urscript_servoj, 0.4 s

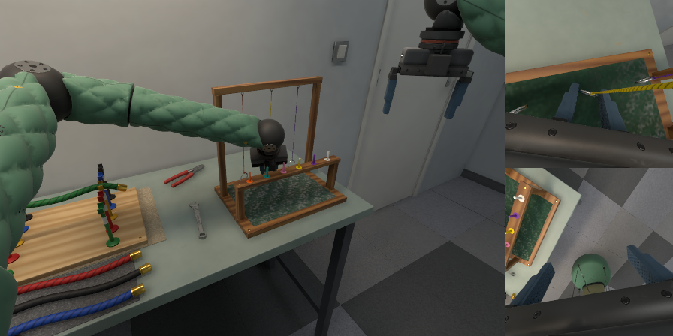R joints 97 36 -67 95 98 -115 63, 776 -148 327, 0 0 -100, 0 -100 0, 110. L joints 109 40 -118 103 -115 64 93, 894 205 53, 54 11 -83, 34 -94 10, 31. Torso joints 523. Camera 151 28 490, 83 26 -49, 30 -95 0
servoj([1.6867, 0.6207, -1.1774, 1.6643, 1.7116, -2.0152, 1.0926]) # right
rq_move(0) # right
servoj([1.9028, 0.7034, -2.0548, 1.8063, -2.0038, 1.1142, 1.6275]) # left
rq_move(183) # left
set_torso([0.523])

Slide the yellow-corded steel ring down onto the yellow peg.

servoj([1.6866, 0.6211, -1.1773, 1.6652, 1.7116, -2.0149, 1.0932]) # right
servoj([1.9502, 0.7146, -2.0505, 1.8557, -1.9740, 1.1480, 1.6386]) # left
rq_move(195) # left
